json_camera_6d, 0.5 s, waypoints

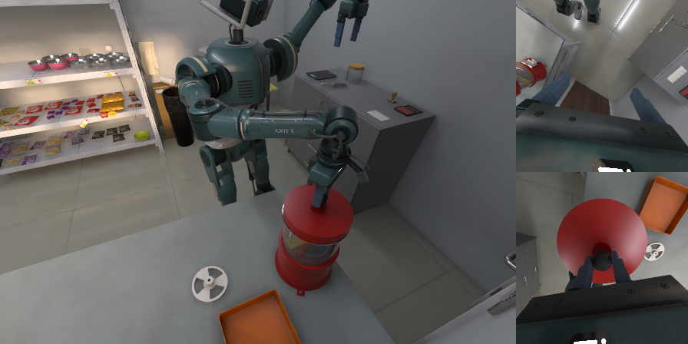R 161 65 606, -1 75 66, -62 51 -60, 32. L 322 -483 870, -2 75 66, 70 -47 54, 110. Base. Camera 775, 1 -75 -66
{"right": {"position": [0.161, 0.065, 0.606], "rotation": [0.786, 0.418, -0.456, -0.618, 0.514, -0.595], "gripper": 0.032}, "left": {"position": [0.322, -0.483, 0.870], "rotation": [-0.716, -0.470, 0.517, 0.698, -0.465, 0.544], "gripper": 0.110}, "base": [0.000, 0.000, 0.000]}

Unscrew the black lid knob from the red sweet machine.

{"right": {"position": [0.161, 0.064, 0.606], "rotation": [0.785, 0.418, -0.457, -0.619, 0.513, -0.594], "gripper": 0.042}, "left": {"position": [0.322, -0.483, 0.870], "rotation": [-0.716, -0.470, 0.517, 0.698, -0.465, 0.544], "gripper": 0.110}, "base": [0.000, 0.000, 0.000]}
